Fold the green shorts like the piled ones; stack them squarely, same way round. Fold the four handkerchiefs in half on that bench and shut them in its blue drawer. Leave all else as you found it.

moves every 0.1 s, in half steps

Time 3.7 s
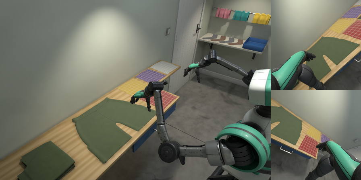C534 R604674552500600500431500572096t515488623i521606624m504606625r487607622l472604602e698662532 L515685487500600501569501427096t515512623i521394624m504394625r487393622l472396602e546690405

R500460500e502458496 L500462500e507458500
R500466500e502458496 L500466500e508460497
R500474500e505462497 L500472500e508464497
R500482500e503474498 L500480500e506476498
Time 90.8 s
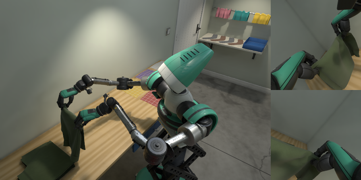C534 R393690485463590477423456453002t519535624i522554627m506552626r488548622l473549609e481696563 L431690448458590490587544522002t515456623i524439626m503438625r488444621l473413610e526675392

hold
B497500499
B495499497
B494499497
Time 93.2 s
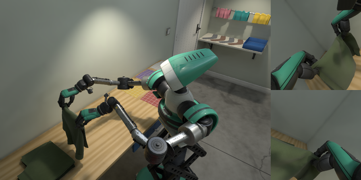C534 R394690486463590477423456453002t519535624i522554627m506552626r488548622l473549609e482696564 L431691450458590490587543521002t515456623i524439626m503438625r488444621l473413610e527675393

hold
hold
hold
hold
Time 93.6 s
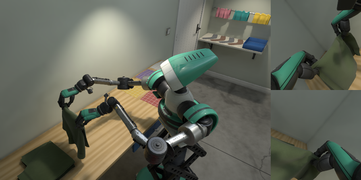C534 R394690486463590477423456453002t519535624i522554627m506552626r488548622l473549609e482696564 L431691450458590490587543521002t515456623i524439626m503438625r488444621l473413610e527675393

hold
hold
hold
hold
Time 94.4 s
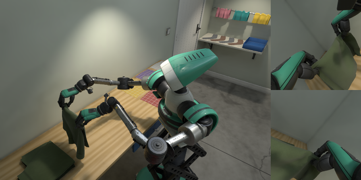C534 R394690486463590477423456453002t519535624i522554627m506552626r488548622l473549609e482696564 L431691450458590490587543521002t515456623i524439626m503438625r488444621l473413610e527675393

hold
hold
hold
hold
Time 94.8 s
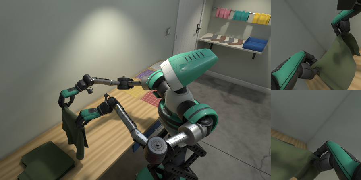C534 R394690486463590477423456453002t519535624i522554627m506552626r488548622l473549609e482696564 L431691450458590490587543521002t515456623i524439626m503438625r488444621l473413610e527675393

hold
hold
hold
hold
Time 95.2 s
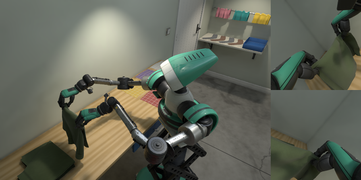C534 R394690486463590477423456453002t519535624i522554627m506552626r488548622l473549609e482696564 L431691450458590490587543521002t515456623i524439626m503438625r488444621l473413610e527675393

hold
hold
hold
hold
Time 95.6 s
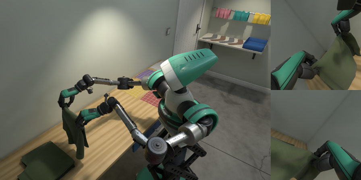C534 R394690486463590477423456453002t519535624i522554627m506552626r488548622l473549609e482696564 L431691450458590490587543521002t515456623i524439626m503438625r488444621l473413610e527675393

hold
hold
hold
hold
hold
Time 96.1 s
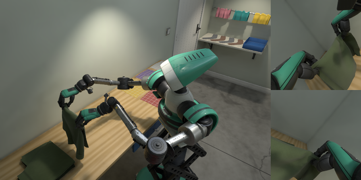C534 R394690486463590477423456453002t519535624i522554627m506552626r488548622l473549609e482696564 L431691450458590490587543521002t515456623i524439626m503438625r488444621l473413610e527675393

B501501500
B506505507
B514513518
B520519526
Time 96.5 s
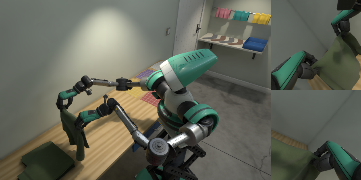C534 R393690478463590475425456451002t519535624i522554627m506552626r488548622l473549609e479696559 L431690442458590488587544524002t515456623i524439626m503438625r488444621l473413610e527675389

B521521528
B517517523
B510509512
B507503506
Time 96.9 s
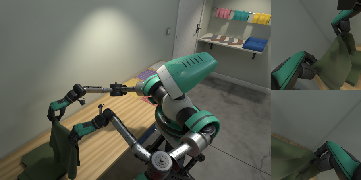C534 R390691457465590475427457447002t519535624i522554627m506552626r488547622l473549609e471696544 L429691423459590488585543529002t514456623i524439626m503438625r488444621l473413610e530675377

L506492521 B513501508
B522503513
B528504516
B529506517
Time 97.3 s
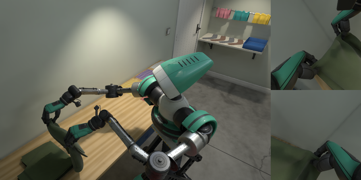C534 R383690447466590473429456444002t519535624i522554627m506552626r488547622l473549609e462696537 L424691415459590485584544532002t514456623i524439626m503438625r488444621l473413610e526675372

B527505516
B520504512
B510501507
hold
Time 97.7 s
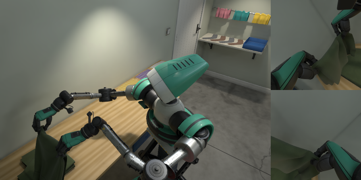C534 R378690436467590472431457442002t519535624i522554627m506552625r488547622l473549609e453696527 L420691406460590484583543535002t514456623i524439626m503438625r488444621l473413610e524675365

hold
hold
hold
hold
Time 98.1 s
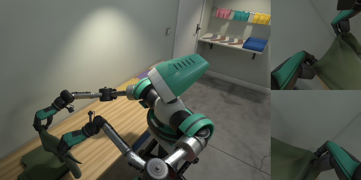C534 R379690437467590472431456442002t519536624i522554627m506552625r488547622l473549609e453696527 L421691406459590484583543534002t514455623i524439626m503438625r488444621l473413610e524675365

hold
hold
hold
R502498500
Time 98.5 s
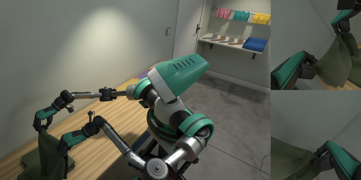C534 R379690437467590472431456442002t519535624i522554627m506552625r488547622l473549609e453696527 L421691406459590484583544534002t514455623i524439626m503438625r488444621l473413610e524675365

hold
hold
hold
hold
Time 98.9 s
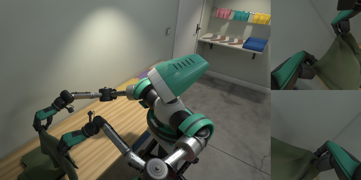C534 R379690437467590472431456442002t519536624i522554627m506552625r488547622l473549609e453696527 L421691406460590484583543534002t514455623i524439626m503438625r488444621l473413610e524675365

hold
hold
hold
hold
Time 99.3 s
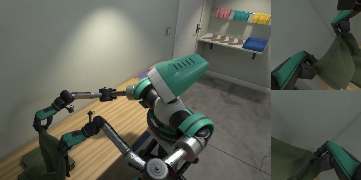C534 R379690437467590472431456442002t519535624i522554627m506552625r488547622l473549609e453696527 L421691406460590484583543534002t514455623i524439626m503438625r488444621l473413610e524675365

hold
hold
hold
hold
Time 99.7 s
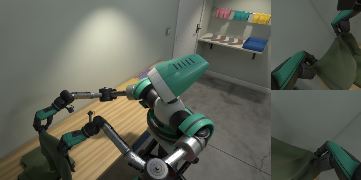C534 R379690437467590472431456442002t519536624i522554627m506552625r488547622l473549609e453696527 L421691406459590484583543534002t514455623i524439626m503438625r488444621l473413610e524675365

hold
hold
hold
hold
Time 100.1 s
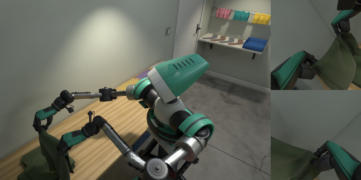C534 R379690437467590472431456442002t519536624i522554627m506552625r488547622l473549609e453696527 L421691406460590484583543534002t514455623i524439626m503438625r488444621l473413610e524675365

hold
hold
hold
hold
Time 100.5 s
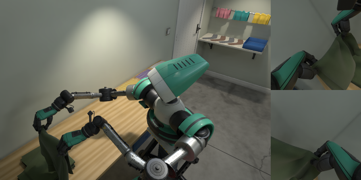C534 R379690437467590472431456442002t519535624i522554627m506552625r488547622l473549609e453696527 L421691406460590484583543534002t514455623i524439626m503438625r488444621l473413610e524675365

hold
hold
hold
hold
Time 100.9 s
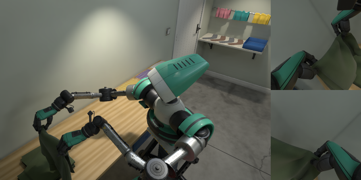C534 R379690437467590472431456442002t519536624i522554627m506552625r488547622l473549609e453696527 L421691406459590484583543534002t514455623i524439626m503438625r488444621l473413610e524675365

hold
hold
hold
hold
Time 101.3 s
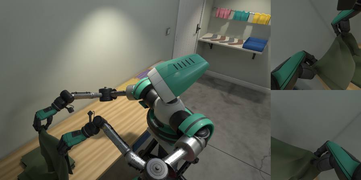C534 R379690437467590472431456442002t519535624i522554627m506552625r488547622l473549609e453696527 L421691406459590484583543534002t514455623i524439626m503438625r488444621l473413610e524675365

hold
hold
hold
hold
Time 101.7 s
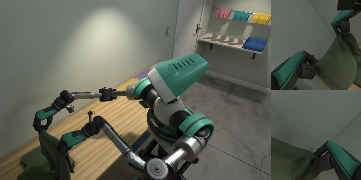C534 R379690437467590472431456442002t519536624i522554627m506552625r488547622l473549609e453696527 L421691406459590484583543534002t514455623i524439626m503438625r488444621l473413610e524675365

hold
hold
hold
hold
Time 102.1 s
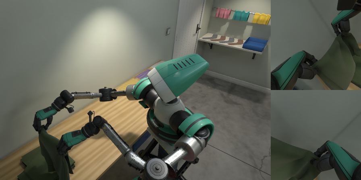C534 R379690437467590472431456442002t519535624i522554627m506552625r488547622l473549609e453696527 L421691406460590484583543534002t514455623i524439626m503438625r488444621l473413610e524675365

hold
hold
hold
hold
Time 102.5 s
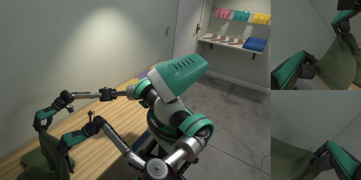C534 R379690437467590472431456442002t519536624i522554627m506552625r488547622l473549609e453696527 L421691406459590484583543534002t514455623i524439626m503438625r488444621l473413610e524675365

hold
hold
hold
hold
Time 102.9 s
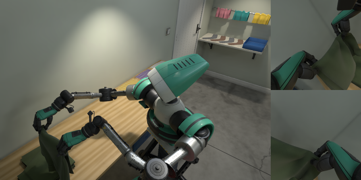C534 R379690437467590472431456442002t519536624i522554627m506552625r488547622l473549609e453696527 L421691406460590484583543534002t514455623i524439626m503438625r488444621l473413610e524675365

hold
hold
hold
R498498501 L498498501
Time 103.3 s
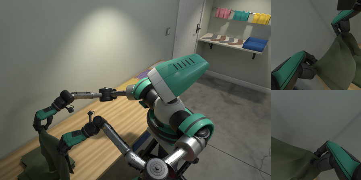C534 R379690437467590472431456442002t519536624i522554627m506552625r488547622l473549609e453696527 L421691406459590484583543534002t514455623i524439626m503438625r488444621l473413610e524675365

R491498502501498502500 L491500502500500502500
R484498504501496504500 L484500504499500504500
R478500507502496507500 L478500505499500506500
R473500508502496509500 L472498505497500505500
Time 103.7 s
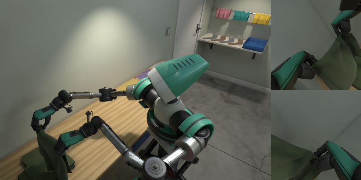C534 R375690438464589472434455440002t520536624i522554627m506552625r488547622l473549609e453695527 L417691407457589483582546534002t514455623i524439626m503438625r488444621l473413610e522676367

R471500507502494509500 L469498507497500505500
R469500509502494509500 L470498505496500507500
R469498509502494509500 L470500505498500508500
R469498507501494511500 L470500505498502508500
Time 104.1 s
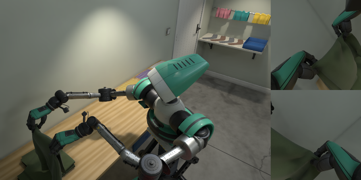C534 R368690439460587472440452436002t520536624i522554627m506552626r488547622l473549609e453695526 L410691408454587482580550533002t514455623i524439626m503438626r488444621l473413610e519676371

R469500507503494511500 L469500507496500507500
R469502509504494509500 L467500506496500507500
R469500509502494509500 L467500506498500508500
R469500509502494509500 L469498507498500508500
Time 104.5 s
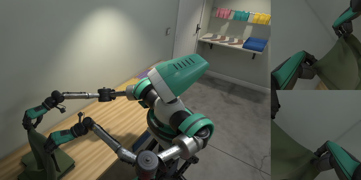C534 R361691441456585472446450433002t520536624i522554627m506552626r488547622l473549609e452694524 L403691409450584480578554532002t514455623i524439626m503438626r488444621l473413610e516677376

R469498507502494509500 L469498507496500507500
R471500507504494509500 L470498505496502507500
R471500507503496511500 L470500505498502508500
R469500509501496511500 L470500505498500508500e488496524
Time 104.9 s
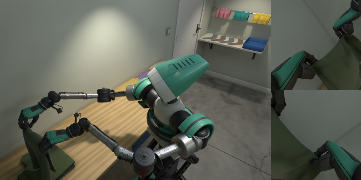C534 R354691442451583472452448430002t520536624i522554627m506552626r488547622l473549609e451693521 L396691410446581479576558530002t514455623i524439626m503438626r488444621l473413610e513677380

R469498509502494509500 L469500507498500508500e487490526
R469500509502494509500 L467498506496500507500e486486530
R469498507501494511500 L469498507496500507500e486484532
R471500507502494509500 L474498506e489490528
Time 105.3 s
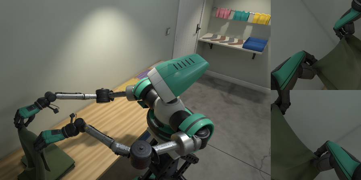C534 R348692444448580471458446427002t520536624i522554627m506552626r488547622l473549609e450691517 L389692411442578477573562529002t514455623i524439626m503438626r488444621l473413610e510675387

R476498506502496507500 L476498504499500506500e492496525
R483498504502498507500 L483500502499500506500
R489498501 L489496503
R495498503501498502500 L496498501
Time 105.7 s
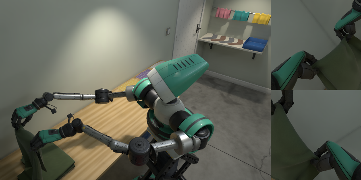C534 R344692444446579471461446426002t521536624i522554627m506552625r488547622l473549609e449690514 L385692412440577476571564528002t514455623i524439626m503438626r488444621l473413610e509674391

hold
hold
hold
hold
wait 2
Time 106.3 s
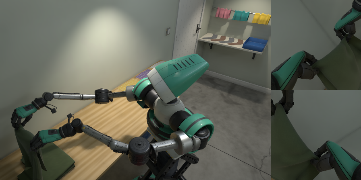C534 R344692445446579471462446425002t521536624i522554627m506552625r488547622l473549609e449690513 L385692412440577476571564528002t514455623i524439626m503438626r488444621l473413610e508674391

hold
hold
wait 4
Re502514484
R502496500e505522470
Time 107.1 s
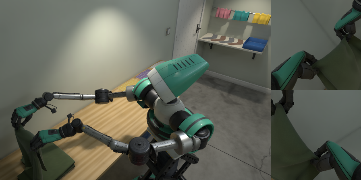C534 R344691445446579471462446425002t521536624i522554627m506552626r488547622l473549609e449691512 L385692412440577476571564528002t514455623i524438626m503438626r488444621l473413610e508674391

Re506524467
Re504520466
Re505520464
Re505516462
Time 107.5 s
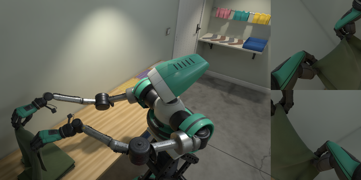C534 R344692445446579471462446425002t521536624i522554627m506552626r488547622l473549609e451695505 L385692412440577476571564528002t514455623i524439626m503438626r488444621l473413610e509674391

R500496500e507510463
Re508508461
Re508506459
R500498498e506502467 L500498498
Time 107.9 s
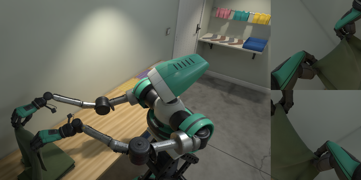C534 R344692445446579471462446425002t521536624i522554627m506552626r488547622l473549609e452697497 L385692412440577476571564528002t514455623i524438626m503438626r488444621l473413610e509674391

R497498495500502502500e503498480 L497498495500502502500
R492496490 L492496490
R489496485500504502500 L488498483500502502500
R486498480500504502500 L484498480499502504500
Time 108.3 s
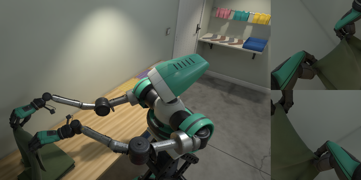C534 R342691443445578471461445426002t521536624i522554627m506552626r488547622l473549609e452695494 L383691410439576477571565527002t514455623i524438626m503438626r488444621l473413610e508674392

R483500477499504504500 L484500475499504506500
R483496477497504503500 L484498475499504506500
R483496479497506503500 L484498475499504504500
R484496482497506503500 L485498478499504504500
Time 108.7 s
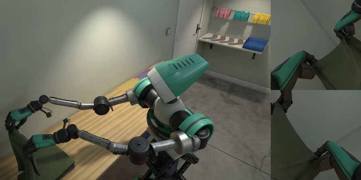C534 R338692438443577472459444428002t521536624i522554627m506552626r488547622l473549609e451690491 L379692405437574478570567525002t514455623i524438626m503438626r488444621l473413610e508675393

R486498482497506503500 L486498480499504506500
R488498483497506503500 L486498480499504506500
R488498483499506504500 L488500481499504504500
R487500484499504504500 L490500483499504504500
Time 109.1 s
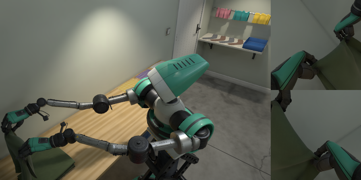C534 R336692435441576472458442430002t520536624i522554627m506552626r488547622l473549609e451685489 L376692401434572479569569522002t514455623i524438626m503438626r488444621l473413610e508676395

R489498487497504503500 L491498485499504506500
R491498487497506503500 L491498485
R493498488497506503500 L493498488499504504500
R494498490499504504500 L494498490499504506500
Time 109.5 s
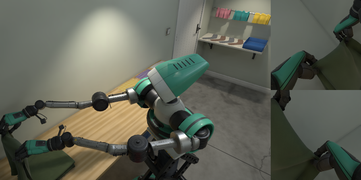C534 R333692431438574473456440433002t520536624i522554627m506552626r488547622l473549609e451679487 L374692398431570480567571520002t514455623i524438626m503438626r488444621l473413610e507677396

R494498492497504503500 L494498490499504506500
R496498493497506503500 L496500491499504504500
R497498495497506503500e499484496 L498498493499504504500
R497500497500506502500e501494496 L499498496499504506500
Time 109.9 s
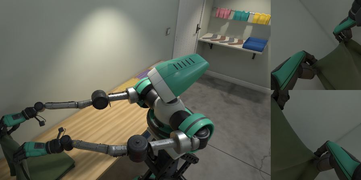C534 R332692430436573474456438435002t520536624i522554627m506552626r488547622l473549609e451675486 L372692396429568482566573517002t515455623i524438626m503438626r488444621l473413610e507677397

R498498500500506502500e499516496 L500498498499504506500
R500508500500504502500e500536494 L500506498
R500506500 L500506498
R502516500 L503516503
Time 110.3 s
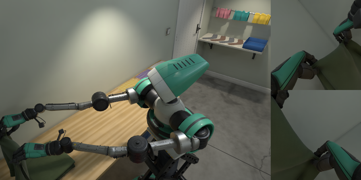C534 R331693430435572475454437437002t520536624i522554627m506552626r488547622l473549609e451679485 L372693396427566483564575516002t515455623i524438626m503438626r488444621l473413610e507678397

R502520500 L503520503
R501520502 L504520501
R501520502502498499500 L504518501500498500500
R503518503505496497500 L505518505500496500500
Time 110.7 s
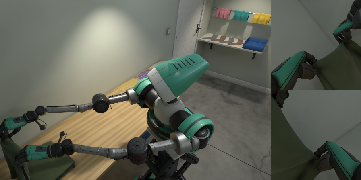C534 R332698430435572476454438436002t520536624i522554627m506552626r488547622l473549609e451680485 L372698396427566482564575516002t515455623i524438626m503438626r488444621l473413610e507681397

R505514503507496498500 L507516506500496498500
R509516504507496496500 L506516508500496498500
R507514506507496496500e495482505 L506514508500494498500
R506514508507496496500e494462507 L508514510
